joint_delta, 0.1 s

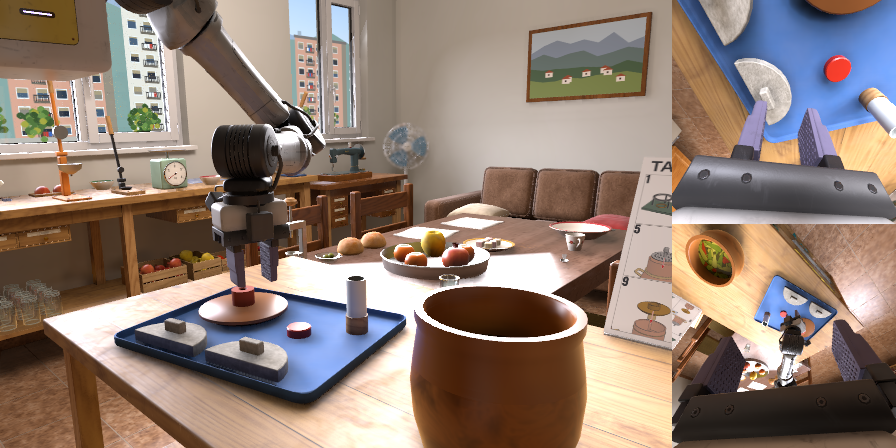R joints 96 11 -74 98 -81 99 -53, 445 60 535, -2 12 -99, -61 -79 -9, 94. L joints 0 48 -42 131 34 -94 39, 264 245 125, -1 1 -100, 28 96 1, 36. Torso joints 552. Camera 843 -169 324, -69 70 -18, 71 70 -3

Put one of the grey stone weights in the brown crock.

L410456495525398499656500
